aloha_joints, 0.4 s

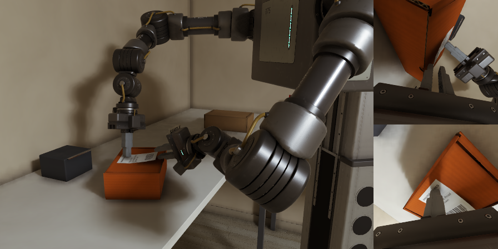R joints 92 19 -120 91 -45 3 32, 547 -106 891, 5 26 -96, -76 -62 -20, 0. L joints 42 22 -106 111 39 -38 -41, 445 -66 901, 65 -70 -31, 37 -7 92, 13. Torso joints 800. Base. Camera 493 782 1191, -14 -96 -23, -99 15 0
[0.739, 0.382, -1.842, 1.936, 0.683, -0.668, -0.718, 0.12, 1.599, 0.335, -2.096, 1.591, -0.792, 0.055, 0.555, 0.00, 0.800, 0.000, 0.000, 0.000]

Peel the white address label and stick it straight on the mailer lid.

[0.940, 0.333, -1.733, 1.938, 0.121, -0.998, -0.314, 0.12, 1.589, 0.332, -2.100, 1.579, -0.787, 0.058, 0.549, 0.00, 0.800, 0.000, 0.000, 0.000]
